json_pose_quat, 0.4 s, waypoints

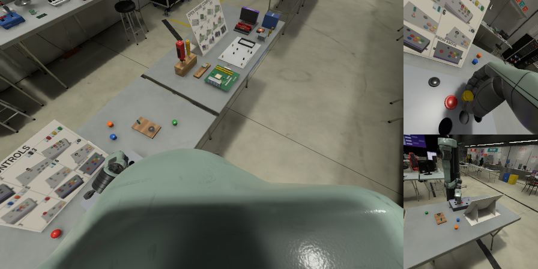R 387 291 879, 0 0 -100, 97 23 0, 29, tips 20 29 149, 31 77 150, 8 77 150, -13 52 68. Base. Camera 90 -19 1616, 44 -14 -89, -30 -95 0
{"arm": {"position": [0.387, 0.291, 0.879], "rotation": [0.002, 0.619, 0.786, 0.000], "gripper": 0.029, "thumb": [0.020, 0.029, 0.149], "index": [0.031, 0.077, 0.150], "middle": [0.008, 0.077, 0.150], "ring": [-0.013, 0.052, 0.068]}, "base": [0.000, 0.000, 0.000]}

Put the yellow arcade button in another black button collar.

{"arm": {"position": [0.387, 0.292, 0.879], "rotation": [0.002, 0.619, 0.786, -0.001], "gripper": 0.045, "thumb": [0.020, 0.021, 0.148], "index": [0.031, 0.088, 0.150], "middle": [0.008, 0.088, 0.149], "ring": [-0.013, 0.050, 0.073]}}
